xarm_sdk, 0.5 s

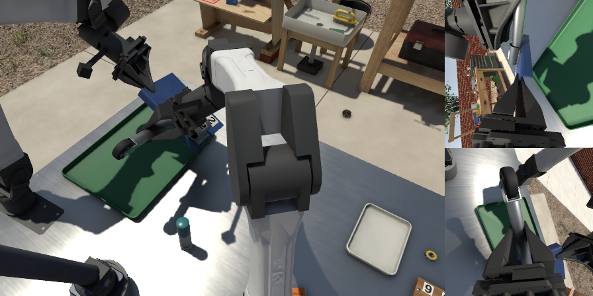R 246 56 181, -39 70 -60, 22 70 68, 22. L 363 140 181, 11 -86 -50, -17 48 -86, 3. Camera -89 -291 653, 59 32 -74, 48 -88 1
right.set_servo_cartesian([245.9, 56.4, 181.2, 131.4, -25.3, -171.6])
right.set_gripper_position(244)
left.set_servo_cartesian([363.2, 140.1, 180.8, -120.4, -5.2, -169.4])
left.set_gripper_position(32)

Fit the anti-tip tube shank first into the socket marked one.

right.set_servo_cartesian([248.8, 56.1, 180.3, 132.1, -23.8, -172.2])
right.set_gripper_position(129)
left.set_servo_cartesian([365.2, 140.5, 180.3, -120.6, -5.0, -168.9])
left.set_gripper_position(0)
